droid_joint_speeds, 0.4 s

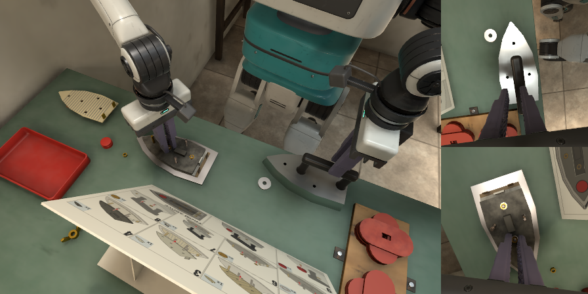R joints 105 34 -117 105 -82 69 -4, 437 -145 37, 0 0 -100, 95 -31 0, 11. L joints 104 58 -97 133 -81 89 -8, 327 211 121, 0 0 -100, -99 -14 0, 21. Torso joints 316. Base. Camera 666 118 580, -46 -24 -86, -52 85 4

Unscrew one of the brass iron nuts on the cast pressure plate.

[-0.07, 0.01, 0.07, -0.02, -0.05, 0.05, -1.61, 0.95, -0.01, 0.00, -0.01, 0.00, -0.01, -0.01, 0.00, 0.84, 0.003, 0.000, 0.000, 0.000]
